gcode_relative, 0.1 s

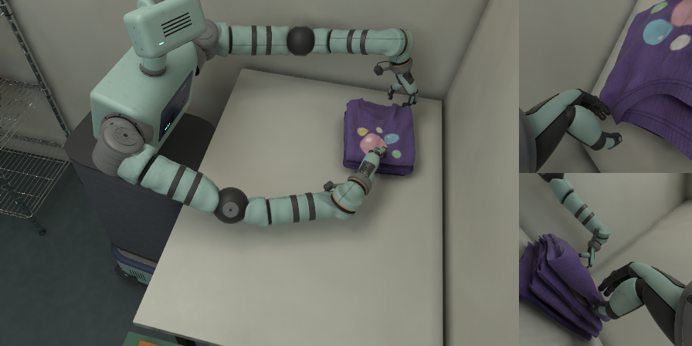R 714 90 68, 34 75 -57, 9 58 81, 18, tips 13 24 104, 18 55 105, 3 55 105. L 721 348 70, -21 10 -97, -95 20 23, 34, tips 12 -16 104, 18 -63 105, 3 -63 105. Base. Camera 676 -770 1018, -22 58 -79, 94 35 0

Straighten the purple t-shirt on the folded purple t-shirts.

T1 G91 G1 X0.2 Y-0.5 Z0.9 A0.4 B-0.1 C0.0 S26.9
T1 M100 (thumb) 0.0 -1.4 0.2
T1 M100 (index) 0.0 1.5 0.0
T1 M100 (middle) 0.0 1.6 0.2
T2 G91 G1 X0.1 Y2.1 Z0.2 A0.0 B0.0 C0.0 S35.0
